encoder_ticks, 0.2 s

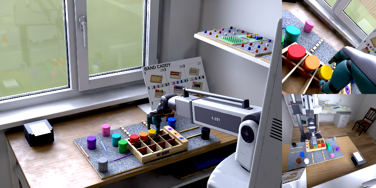R joints 16 75 98 1 -38 -1, 697 -167 78, 0 1 -100, 96 -26 0, 31, tips 15 12 122, 15 83 123, 7 33 76, -8 30 70, -18 31 62. Torso joints 691. Base. Camera -386 1012 1000, 64 -65 -41, -70 -71 3
2230,2898,98,2062,1618,2032,31,15,12,122,15,83,123,7,33,76,-8,30,70,-18,31,62,691,0,0,2048

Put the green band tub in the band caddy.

2193,2922,91,1979,1590,2166,32,15,13,122,15,83,123,6,36,84,-8,31,73,-18,31,65,691,0,0,2048
